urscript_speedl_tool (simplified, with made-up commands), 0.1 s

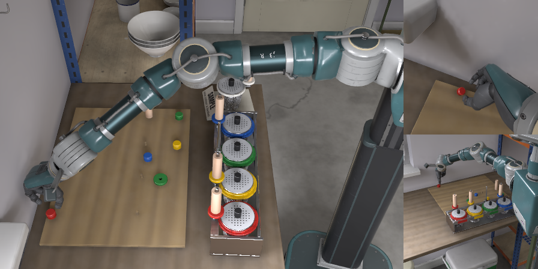R -367 989 697, 1 100 -1, -97 1 23, 21, tips 15 22 124, 15 72 125, 6 44 74, -10 40 66, -21 39 60. Base. Camera 1047, 1 73 68, 100 -1 0

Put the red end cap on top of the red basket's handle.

speedl(in_tool([-0.014, -0.014, -0.001, 0.00, 0.00, 0.00]), a=5)
rq_move(200)
set_thumb([0.000, 0.000, 0.000])
set_index([0.000, 0.000, 0.000])
set_middle([0.000, 0.000, 0.000])
set_ring([0.000, 0.000, 0.000])
set_little([0.000, 0.000, 0.000])
set_base([0.000, 0.000, 0.00])
